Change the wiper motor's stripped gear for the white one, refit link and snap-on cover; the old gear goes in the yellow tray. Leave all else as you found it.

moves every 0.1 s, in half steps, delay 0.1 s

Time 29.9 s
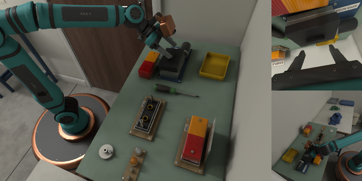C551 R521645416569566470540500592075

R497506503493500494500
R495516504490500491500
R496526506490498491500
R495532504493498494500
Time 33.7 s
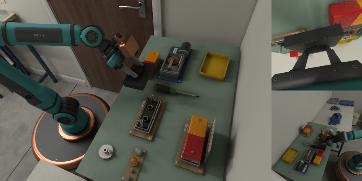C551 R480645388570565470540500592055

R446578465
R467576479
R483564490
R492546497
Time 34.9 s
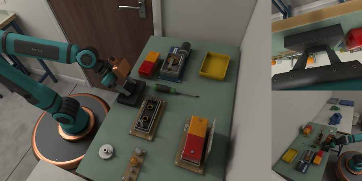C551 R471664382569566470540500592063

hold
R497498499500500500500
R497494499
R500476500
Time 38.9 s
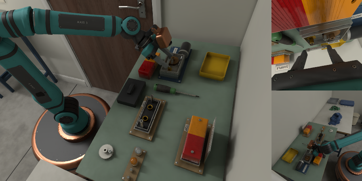C551 R514652408569566470540500592062

R386492447
R382498444
R380500445
R380500445
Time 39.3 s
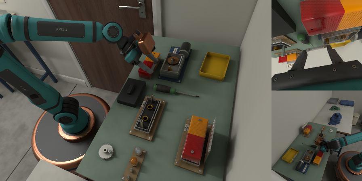C551 R496651400569566470540499592062

R383500446
R386502447
R391510449500502500500
R400518454
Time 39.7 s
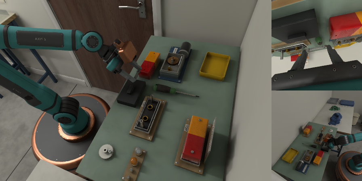C551 R477652390569566470540499592062

R422528466
R449532479
R475524489
R491514495
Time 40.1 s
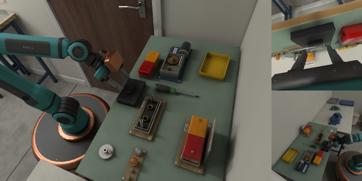C551 R464657385569565470541499591062

hold
hold
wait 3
R501498502
R502498504
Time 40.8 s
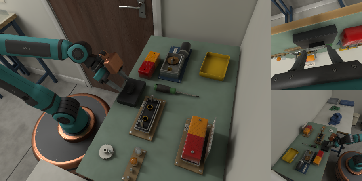C551 R464658384569566470541499591062

hold
hold
hold
R498516501
R498530501
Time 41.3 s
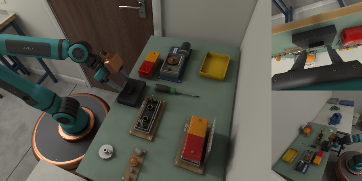C551 R464658385569566470541499591062

R498538501
R500532500
R500518500
hold
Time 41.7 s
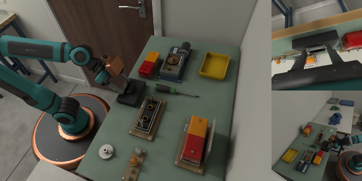C551 R464663385569566470541499591062

hold
hold
R498500501500502500511
hold
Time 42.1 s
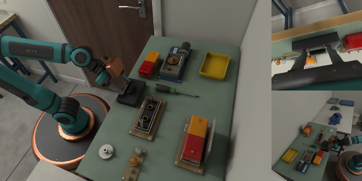C551 R464664385569565470541499591062

hold
hold
R503488501
R505468502
R524450513
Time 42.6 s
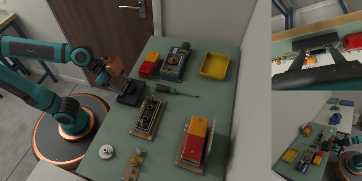C551 R464664385569565469541499591073

R552442532499498498500
R583450548499498498474
R606462560498498496500
R614474565498500496500
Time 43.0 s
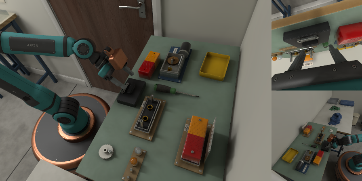C551 R471655389569565469541499591070

R616480569498500496500
R617482571498500496500
R616484569498500496500
R616484568498498495500
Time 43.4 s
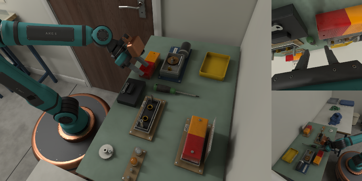C551 R493651401570564468541500591047

R614486567
R611490566498498495500
R607498564
R590510554
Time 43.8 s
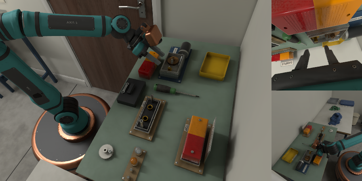C551 R510650411572562468541500591047

R563522540
R536524521501500497500
R515516509
hold
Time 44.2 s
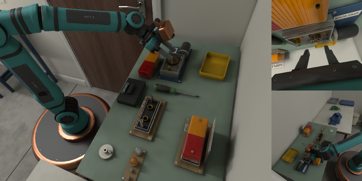C551 R522653419572561468541500591047

hold
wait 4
R497498497
hold
hold
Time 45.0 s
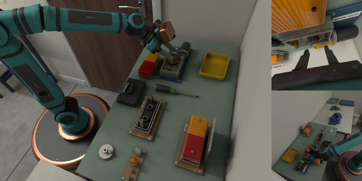C551 R523654419573561468541500591047

R497496499
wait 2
R497516499
R497534499
R497544499
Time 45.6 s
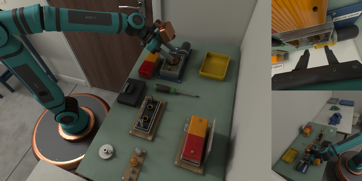C551 R523655419573561468541500591047

R497536499
R497522499
hold
hold
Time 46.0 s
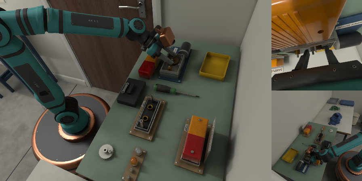C551 R523661419573561468541500591047

hold
R497498499500500500460
R497498499499500498460
R497498499499500498460
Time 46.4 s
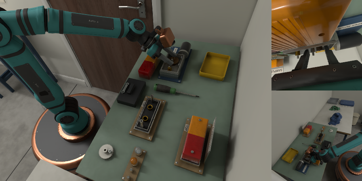C551 R523661419573561468541500591046

R498498501500500500490
R498488501500500500490
R500474500500500500490
R501456497500498500500
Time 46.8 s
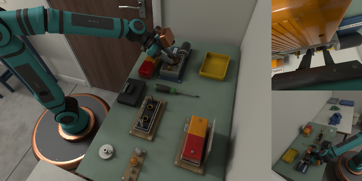C551 R523661419573560468541500591033

R504442498500496500500
R519440494500488500500
R542446491500478500500
R564460487500466500500
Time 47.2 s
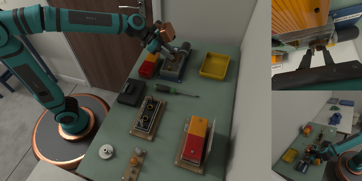C551 R524653419573561469539500592033

R575476485502458499500
R577488484501456497500
R572494484501460498500
R564498484500462498500
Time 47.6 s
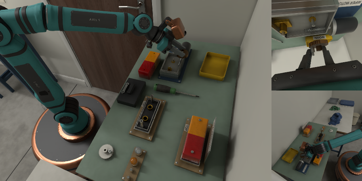C551 R535649417578561486518500598033

R561502485500466498500
R557504486500466498500
R558508487500468498500
R558506488500466498500
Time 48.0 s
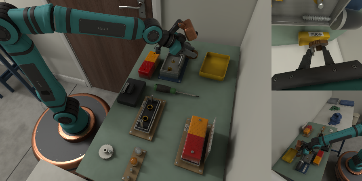C551 R546650414579561502498500600033

R561508486500464498500
R564506488500462498500
R569510486500458498500
R571512486500456498500
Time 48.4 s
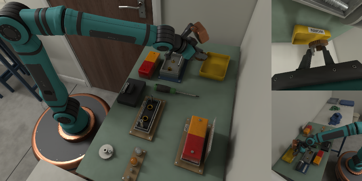C551 R557651412577561518478500598033

R571514485501456498500
R561518486501462498500
R546522490500472500500
R528518494500482500500
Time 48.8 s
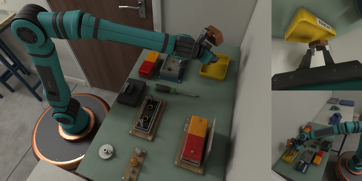C551 R569654409571561536455500589033

hold
hold
R498498499
hold
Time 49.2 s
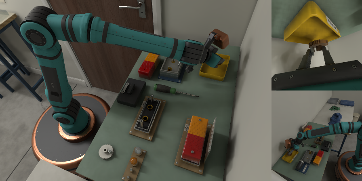C551 R572657409568561541448500585033

hold
R498516499
R498532499
R498546499
R500546500
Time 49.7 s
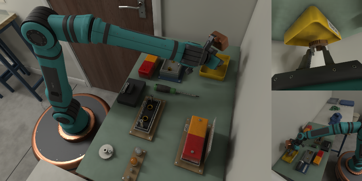C551 R572660408568561541448500586033

R497536501
R497528501
R497514501
hold
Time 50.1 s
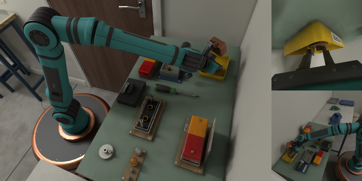C551 R572667409568561541448500586033

hold
R497502501500502500511
hold
hold
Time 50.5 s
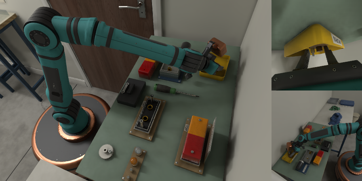C551 R572667409568561541449500586044

R498498499
R498494499
R498474499
R497448498
R481420489
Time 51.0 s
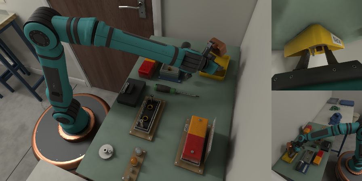C551 R572667408568561541449500586044

R463406473
R433414453500502500500
R411432435499504502486
R394454423499506502500
